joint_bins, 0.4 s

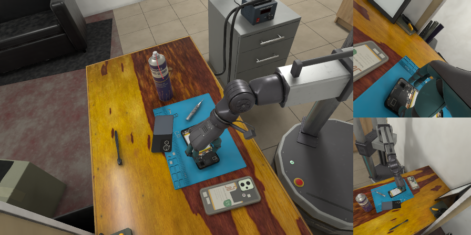R joints 56 87 118 12 -52 -20, 480 -553 34, -1 0 -100, 77 -64 -1, 53, tips 15 13 122, 24 80 123, 6 81 123, -9 31 78, -18 32 70. Torso joints 530. Camera 762 -408 665, -47 -38 -80, -47 87 -13

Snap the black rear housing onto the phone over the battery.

127 128 128 128 129 129 129 128 132 128 128 127 128 129 127 128 127 128 128 129 129 127 128
